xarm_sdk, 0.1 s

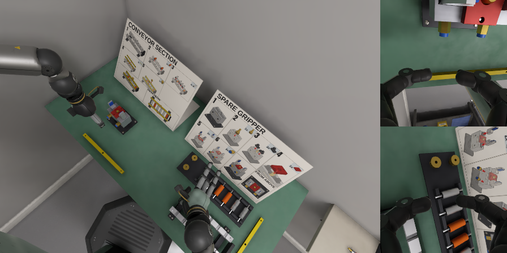R 391 -195 122, 60 23 -76, 77 -40 49, 30, tips 0 -24 129, 23 102 129, 0 23 131, -23 103 129. L 459 271 91, -7 -19 -98, -30 -93 21, 29, tips 0 24 129, 23 -102 130, 0 -22 130, -23 -99 133. Base. Camera 283 -140 888, 38 6 -92, 40 -91 11
right.set_servo_cartesian([391.2, -194.8, 121.6, 147.2, -24.7, 77.6])
right.set_gripper_position(200)
right.move_thumb(0.0, -24.5, 129.0)
right.move_index(23.0, 102.5, 129.4)
right.move_middle(0.0, 22.8, 131.0)
right.move_ring(-23.0, 102.6, 129.2)
left.set_servo_cartesian([459.2, 270.9, 90.9, 168.0, 0.4, -18.2])
left.set_gripper_position(193)
left.move_thumb(0.0, 24.3, 128.9)
left.move_index(23.0, -101.7, 130.0)
left.move_middle(0.0, -22.0, 130.5)
left.move_ring(-23.0, -98.8, 132.5)
base.move(0.0, 0.0, 0.0)

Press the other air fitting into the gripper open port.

right.set_servo_cartesian([390.5, -194.5, 121.9, 147.2, -24.6, 77.6])
right.set_gripper_position(201)
right.move_thumb(0.0, -24.7, 129.3)
right.move_index(23.0, 101.7, 129.4)
right.move_middle(0.0, 23.6, 130.5)
right.move_ring(-23.0, 102.8, 129.5)
left.set_servo_cartesian([414.5, 284.7, 112.2, 167.8, 0.6, -18.3])
left.set_gripper_position(192)
left.move_thumb(0.0, 24.7, 128.5)
left.move_index(23.0, -102.7, 129.5)
left.move_middle(0.0, -22.1, 130.4)
left.move_ring(-23.0, -103.1, 128.3)
base.move(-0.2, 0.0, 0.0)
